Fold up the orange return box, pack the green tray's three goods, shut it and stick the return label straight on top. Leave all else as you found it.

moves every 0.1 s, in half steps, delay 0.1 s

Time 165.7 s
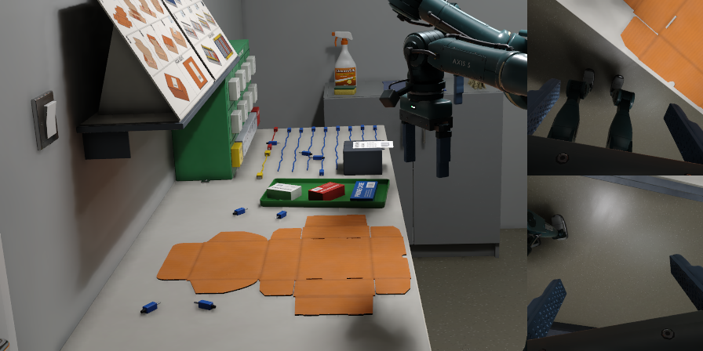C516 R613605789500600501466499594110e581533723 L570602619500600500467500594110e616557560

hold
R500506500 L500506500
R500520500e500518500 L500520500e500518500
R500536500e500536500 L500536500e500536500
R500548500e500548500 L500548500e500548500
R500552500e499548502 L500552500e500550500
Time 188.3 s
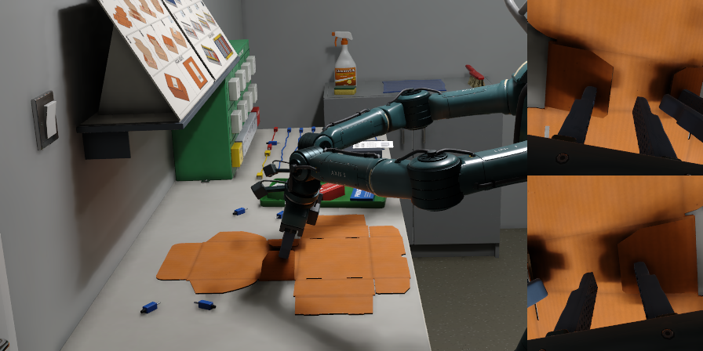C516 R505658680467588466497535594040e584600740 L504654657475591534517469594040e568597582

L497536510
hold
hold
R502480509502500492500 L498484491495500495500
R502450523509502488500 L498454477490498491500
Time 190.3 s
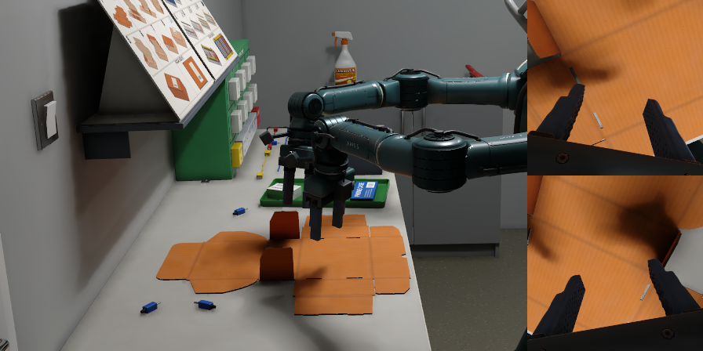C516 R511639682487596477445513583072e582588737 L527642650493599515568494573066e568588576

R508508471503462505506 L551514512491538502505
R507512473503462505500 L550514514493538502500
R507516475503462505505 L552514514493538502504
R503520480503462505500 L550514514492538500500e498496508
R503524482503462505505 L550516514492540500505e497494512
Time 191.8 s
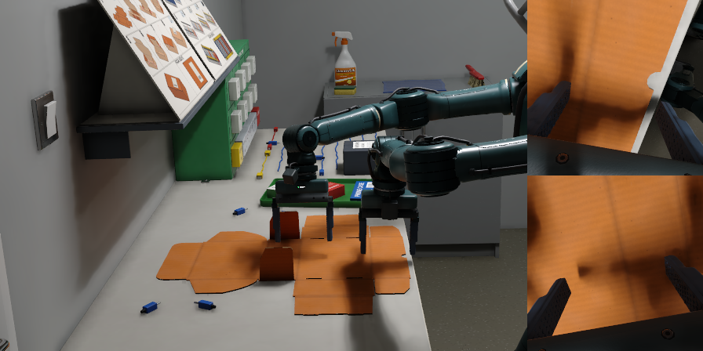C516 R514654671498597476400500509100e579596723 L558658658497600500600503491090e567592584

hold
R500520500 L501504498
R502540501 L502508499
R502554501500502500500 L502510499
R500546500 L502512501
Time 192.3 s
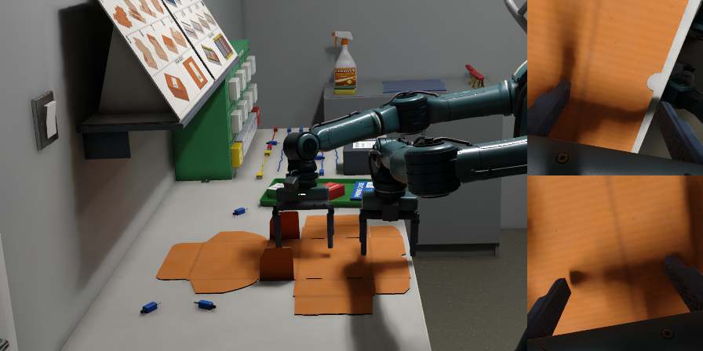C516 R514660671498597476400500508100e579599723 L558659658496600500600504492090e567592584

R501530498 L502518501
R501524498 L498526499
L484520500
L475510501
L473506501
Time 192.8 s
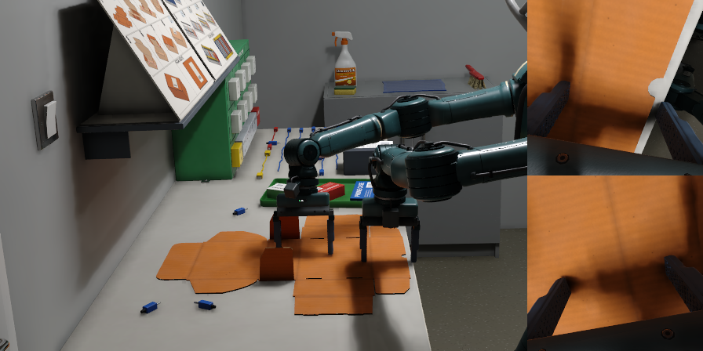C516 R514662671498597476400500509100e579601722 L558663658497600500600503492090e567595584

hold
L488496499
L488486499
L485472500
L483460502e498470499
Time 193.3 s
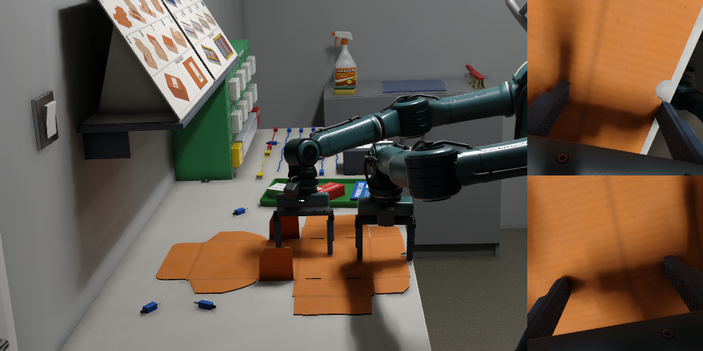C516 R514662671498597476400500509100e579601722 L556661658497600500600503492091e567594585

L477456502
L476462504
L502492501
L526522497
L528546495
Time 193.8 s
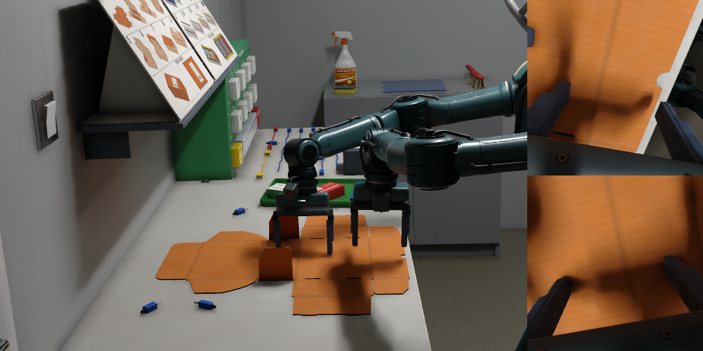C516 R514662671498597476400500509099e579601722 L553654659496600501600504492090e566589585

L515552498
L494536500
L481514503
L479488503
L485472502499500502496
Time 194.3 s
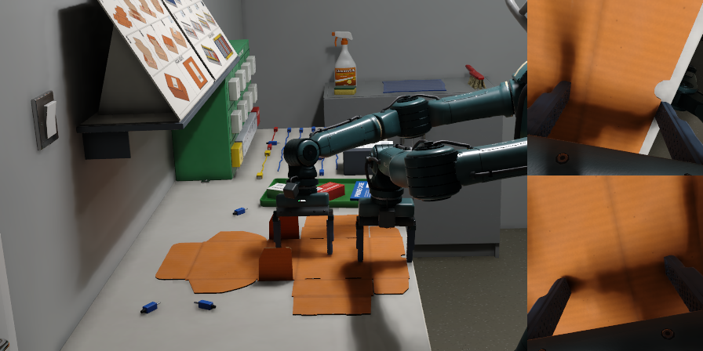C516 R514662671498597476400500509099e579601721 L556663658497600500600503492091e567594585

L483452502501500513500
L476442504503500526480
L468440504505500535500e501450488
L468444504505498536476
L464458503504498538500
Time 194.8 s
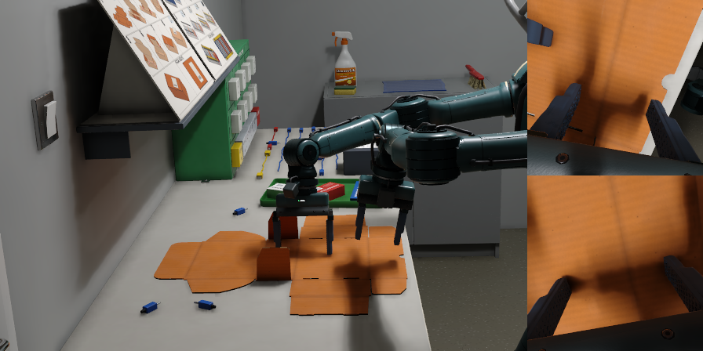C516 R514662671498597476400500509098e579601722 L551650659479598502597521491065e567587583

L458474503502500538477
L456492503502500538500
L458502503502500538479
L462516502503500536500
L466524503503500534487
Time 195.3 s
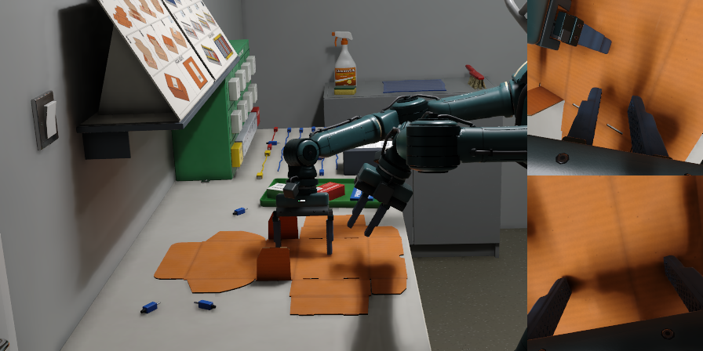C516 R514662671498597476400500509098e579601722 L541646660447585504585553493025e567582584

L474528503504500530500
L481526503503502526500
L487518501
L492510500
L494504498500498500500
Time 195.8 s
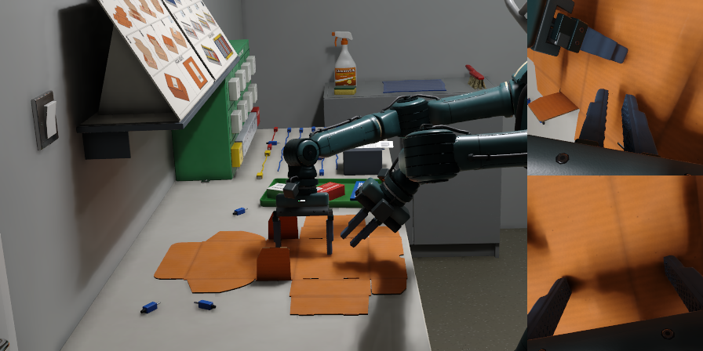C516 R514662671498597476400500509098e579601722 L537651660431572506572569494016e566587586

L500500500499498498512
L513478499497500487500
L528452495499500475519
L550442474498500468500e509452467
L566450454498500470509
